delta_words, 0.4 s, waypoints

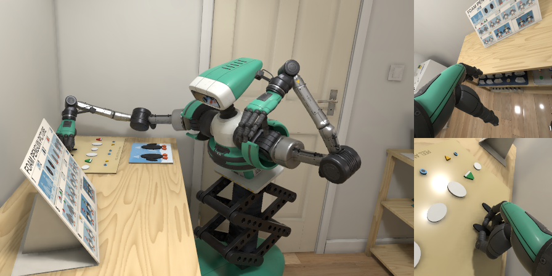R -581 554 1475, 1 100 0, 14 0 -99, 4, tips 17 33 106, 18 60 108, 6 44 67, -10 41 60, -21 40 54. L 161 289 1004, -1 100 -1, 79 1 62, 96, tips 15 12 123, 21 -106 124, 4 -106 125, -13 -107 122, -28 -104 102. Base. Camera 561, 2 29 96, 100 -7 0

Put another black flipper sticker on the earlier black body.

R up 12 close 4t500502499i500498498m500500499r500500500l500500500 B500500500
